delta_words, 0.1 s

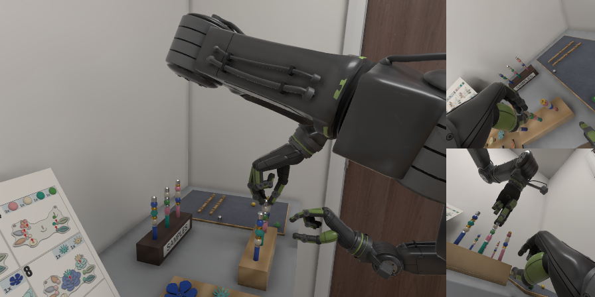R 200 344 650, -94 26 20, -21 -95 23, 15, tips 15 26 125, 15 68 125, 7 43 74, -10 40 66, -22 39 60. L 108 242 591, -6 100 -3, 95 5 -30, 5, tips 15 -36 125, 24 -55 125, 6 -57 126, -10 -42 60, -22 -40 55. Base. Camera 404, 1 21 98, 100 -3 0

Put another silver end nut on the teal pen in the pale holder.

R right 0 close 1t500500500i500501501m500500500r500500500l500500500 L up 2 tipaway 0 close 5t499494498i500502500m500504498l501500500 B500500500
